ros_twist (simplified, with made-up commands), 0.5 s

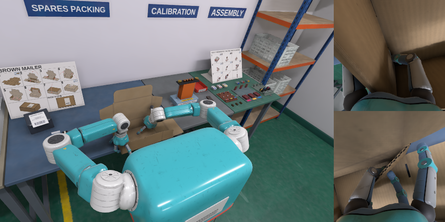R 529 -79 809, 52 5 -85, -75 -43 -49, 0, tips 0 -10 124, 76 0 122, 0 2 120, -76 0 122. L 416 127 793, 0 3 -100, 47 -88 -2, 10, tips 0 14 121, 79 0 121, 0 -9 122, -78 0 120. Base. Camera -255 329 1663, 64 -45 -63, -48 -87 14

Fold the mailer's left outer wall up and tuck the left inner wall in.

right_twist: {linear: {x: -0.001, y: 0.001, z: -0.026}, angular: {x: 0.00, y: 0.00, z: 0.00}}
right_gripper: {position: 0.000}
right_thumb: {thumb_x: 0.000, thumb_y: 0.000, thumb_z: 0.000}
right_index: {index_x: 0.000, index_y: 0.000, index_z: 0.000}
right_middle: {middle_x: 0.000, middle_y: 0.000, middle_z: 0.000}
right_ring: {ring_x: 0.000, ring_y: 0.000, ring_z: 0.000}
left_twist: {linear: {x: 0.000, y: 0.000, z: 0.000}, angular: {x: 0.00, y: 0.00, z: 0.00}}
left_gripper: {position: 0.017}
left_thumb: {thumb_x: 0.000, thumb_y: 0.009, thumb_z: 0.000}
left_index: {index_x: 0.000, index_y: 0.000, index_z: 0.000}
left_middle: {middle_x: 0.000, middle_y: -0.021, middle_z: 0.004}
left_ring: {ring_x: 0.000, ring_y: 0.000, ring_z: 0.000}
cmd_vel: {linear: {x: 0.000, y: 0.000}, angular: {z: 0.000}}
